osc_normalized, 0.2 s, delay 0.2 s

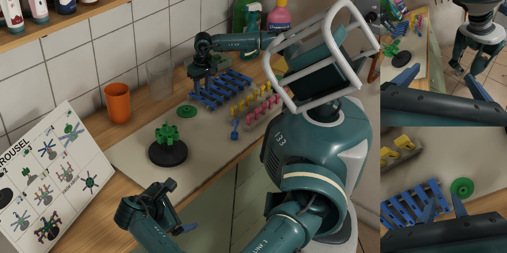R 435 -484 101, 0 0 -100, 65 76 0, 38. L 348 173 185, -37 -71 -59, -65 66 -38, 110. Base. Camera 138 927 1091, 19 -75 -63, -97 -24 0

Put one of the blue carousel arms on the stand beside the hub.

[-0.004, -0.018, -0.044, -0.003, 0.001, 0.039, 0.32, 0.000, 0.000, 0.000, 0.000, 0.000, 0.000, -1.00, 0.000, 0.000, 0.000]
